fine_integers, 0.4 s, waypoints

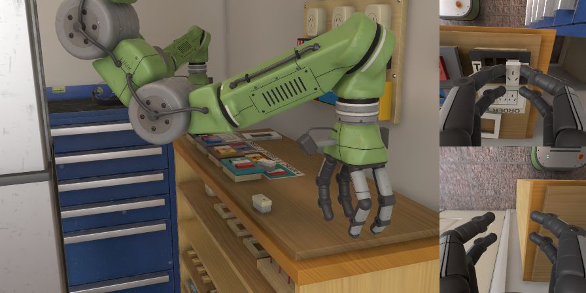R 366 -394 98, 0 0 -100, -3 100 0, 50, tips 18 -33 146, 18 33 147, -18 34 146, -18 -34 147. L 377 528 79, 0 1 -100, -1 100 1, 19, tips 18 17 146, 18 -17 146, -18 -18 146, -18 18 146. Base. Camera -21 -991 391, 28 93 -25, 95 -30 -2
36642,-39446,9782,530,-31398,17,5008,1836,-3266,14622,1842,3343,14666,-1842,3355,14639,-1842,-3360,14672,37706,52771,7879,-115,31397,96,1860,1848,1729,14618,1842,-1730,14647,-1842,-1787,14630,-1842,1778,14624,0,0,0

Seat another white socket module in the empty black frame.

36662,-39427,9783,531,-31396,16,5037,1830,-3300,14679,1842,3311,14661,-1842,3390,14640,-1842,-3349,14660,38636,52796,7975,-113,31412,-45,578,1848,1082,14617,1842,-967,14652,-1842,-1173,14632,-1842,1165,14626,-3,-4,-3
